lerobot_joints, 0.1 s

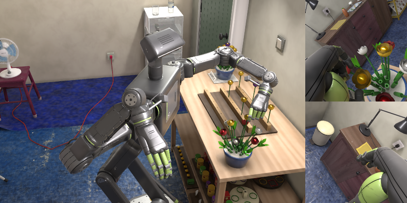R joints 92 112 -33 129 -82 113 -132, 201 -460 433, -1 0 -100, 82 -57 0, 96, tips 15 -12 123, 21 106 124, 4 106 125, -13 107 122, -28 104 102. L joints 96 52 -100 87 143 -71 -70, 445 168 238, -16 -19 -97, 10 97 -21, 28, tips 16 -18 106, 16 -77 108, 6 -43 74, -10 -40 66, -22 -39 59. Torso joints 449. Base. Camera 472 -1177 1149, -31 79 -53, 93 36 -2
{"right_j1.pos": 91.6, "right_j2.pos": 112.4, "right_j3.pos": -32.5, "right_j4.pos": 128.5, "right_j5.pos": -81.9, "right_j6.pos": 112.7, "right_j7.pos": -132.4, "right_grip.pos": 100, "right_thumb_x.pos": 15.0, "right_thumb_y.pos": -12.0, "right_thumb_z.pos": 123.1, "right_index_x.pos": 21.1, "right_index_y.pos": 105.7, "right_index_z.pos": 124.2, "right_middle_x.pos": 4.0, "right_middle_y.pos": 106.3, "right_middle_z.pos": 125.3, "right_ring_x.pos": -12.5, "right_ring_y.pos": 106.7, "right_ring_z.pos": 121.6, "right_little_x.pos": -28.1, "right_little_y.pos": 104.4, "right_little_z.pos": 102.2, "left_j1.pos": 96.4, "left_j2.pos": 51.9, "left_j3.pos": -100.2, "left_j4.pos": 87.4, "left_j5.pos": 143.3, "left_j6.pos": -71.1, "left_j7.pos": -70.0, "left_grip.pos": 29, "left_thumb_x.pos": 15.6, "left_thumb_y.pos": -17.5, "left_thumb_z.pos": 106.3, "left_index_x.pos": 16.2, "left_index_y.pos": -77.1, "left_index_z.pos": 108.0, "left_middle_x.pos": 6.3, "left_middle_y.pos": -43.1, "left_middle_z.pos": 73.9, "left_ring_x.pos": -9.9, "left_ring_y.pos": -40.2, "left_ring_z.pos": 65.9, "left_little_x.pos": -21.7, "left_little_y.pos": -39.2, "left_little_z.pos": 59.5, "t1.pos": 448.6, "forward.pos": 0.0, "left.pos": 0.0, "turn_left.pos": 0.0}

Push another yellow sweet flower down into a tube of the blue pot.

{"right_j1.pos": 91.6, "right_j2.pos": 112.4, "right_j3.pos": -32.5, "right_j4.pos": 128.5, "right_j5.pos": -81.9, "right_j6.pos": 112.8, "right_j7.pos": -132.4, "right_grip.pos": 100, "right_thumb_x.pos": 14.9, "right_thumb_y.pos": -12.0, "right_thumb_z.pos": 123.1, "right_index_x.pos": 21.1, "right_index_y.pos": 105.6, "right_index_z.pos": 124.3, "right_middle_x.pos": 3.9, "right_middle_y.pos": 106.3, "right_middle_z.pos": 125.3, "right_ring_x.pos": -12.6, "right_ring_y.pos": 106.7, "right_ring_z.pos": 121.6, "right_little_x.pos": -28.2, "right_little_y.pos": 104.3, "right_little_z.pos": 102.2, "left_j1.pos": 96.4, "left_j2.pos": 52.5, "left_j3.pos": -100.1, "left_j4.pos": 88.1, "left_j5.pos": 143.2, "left_j6.pos": -71.1, "left_j7.pos": -69.9, "left_grip.pos": 29, "left_thumb_x.pos": 15.6, "left_thumb_y.pos": -17.3, "left_thumb_z.pos": 107.0, "left_index_x.pos": 16.2, "left_index_y.pos": -77.2, "left_index_z.pos": 107.9, "left_middle_x.pos": 6.3, "left_middle_y.pos": -43.2, "left_middle_z.pos": 74.0, "left_ring_x.pos": -10.0, "left_ring_y.pos": -40.2, "left_ring_z.pos": 66.1, "left_little_x.pos": -21.0, "left_little_y.pos": -39.4, "left_little_z.pos": 59.4, "t1.pos": 448.6, "forward.pos": 0.0, "left.pos": 0.0, "turn_left.pos": 0.0}
